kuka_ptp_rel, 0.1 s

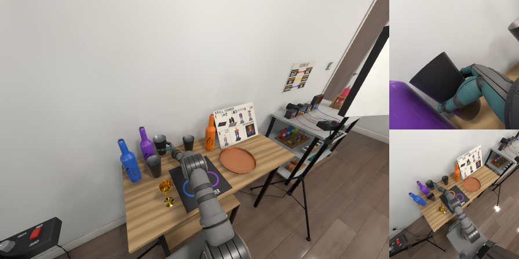R joints 7 66 -5 73 -36 -57 116, 723 11 109, 54 84 -1, 84 -54 0, 63, tips 12 0 105, 17 77 106, 3 75 105. Torso joints 455. Base. Camera 19 117 706, 73 -39 -56, -47 -88 0

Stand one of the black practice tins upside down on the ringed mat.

PTP_REL {A1 0.57, A2 -3.72, A3 -1.87, A4 4.37, A5 -3.16, A6 -1.55, A7 -0.97}
GRIP(48.5)
